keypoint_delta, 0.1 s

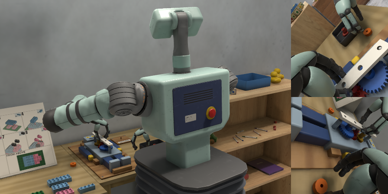R -32 698 1637, 0 100 0, -97 0 25, 38, tips 12 14 104, 20 65 106, 6 65 105. L -218 657 1667, -1 100 1, -85 0 -52, 17, tips 12 -25 104, 19 -54 105, 5 -54 105. Base. Camera 754, 0 27 96, 100 2 0

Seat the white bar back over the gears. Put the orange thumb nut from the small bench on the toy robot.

R500500500505500499496500501t500500500m500500500 L500504500512501507486501492t501482494i499507498m500509497 B500500500
